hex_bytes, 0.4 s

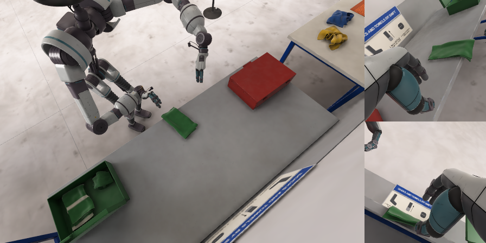R -264 1145 693, 66 26 -71, 18 -97 -18, 56, tips 21 20 153, 30 96 154, 6 96 155. L 53 1013 831, -1 98 -17, 8 17 98, 48, tips 21 -24 154, 30 -92 155, 6 -93 155. Base. Camera 1988, -6 90 42, 100 7 0

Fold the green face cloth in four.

8207F08787D57FC7F486A800800800800800800800800800800800800800800800971800800800800800800800800800800800800
